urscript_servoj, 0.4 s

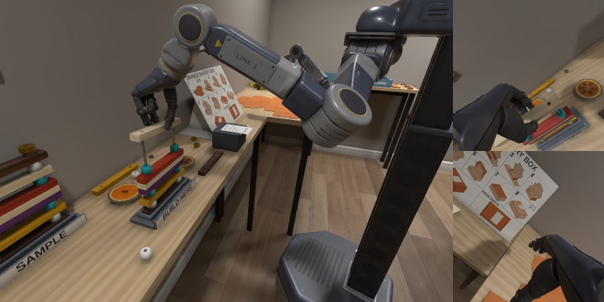R joints 31 45 -22 89 34 -91 -18, 581 -266 145, 6 0 -100, 93 35 6, 96, tips 15 -12 123, 21 106 124, 4 106 125, -13 107 122, -28 104 102. L joints 88 77 -55 71 71 -81 -12, 433 617 221, 0 -1 -100, -97 -24 0, 18, tips 16 -30 124, 24 -63 126, 4 -62 125, -10 -43 56, -21 -38 54. Torso joints 603. Base. Camera 0 954 412, 52 -73 -44, -81 -59 2
servoj([0.5444, 0.7860, -0.3788, 1.5501, 0.5899, -1.5943, -0.3139]) # right
rq_move(0) # right
set_thumb([0.015, -0.012, 0.123]) # right
set_index([0.021, 0.106, 0.124]) # right
set_middle([0.004, 0.106, 0.125]) # right
set_ring([-0.013, 0.107, 0.122]) # right
set_little([-0.028, 0.104, 0.102]) # right
servoj([1.5313, 1.3368, -0.9523, 1.2468, 1.2460, -1.4192, -0.2030]) # left
rq_move(208) # left
set_thumb([0.016, -0.030, 0.124]) # left
set_index([0.024, -0.063, 0.126]) # left
set_middle([0.004, -0.062, 0.125]) # left
set_ring([-0.010, -0.043, 0.056]) # left
set_little([-0.021, -0.038, 0.054]) # left
set_torso([0.603])
set_base([0.000, 0.000, 0.0000])

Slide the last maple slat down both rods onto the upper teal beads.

servoj([0.5411, 0.7876, -0.3804, 1.5470, 0.5876, -1.5926, -0.3116]) # right
servoj([1.5445, 1.3002, -0.9881, 1.2522, 1.2378, -1.3766, -0.2133]) # left
rq_move(248) # left
set_thumb([0.020, -0.064, 0.108]) # left
set_index([0.021, -0.043, 0.119]) # left
set_middle([0.005, -0.045, 0.116]) # left
set_ring([-0.011, -0.043, 0.056]) # left
set_little([-0.020, -0.038, 0.055]) # left
set_base([0.000, 0.000, -0.0003])
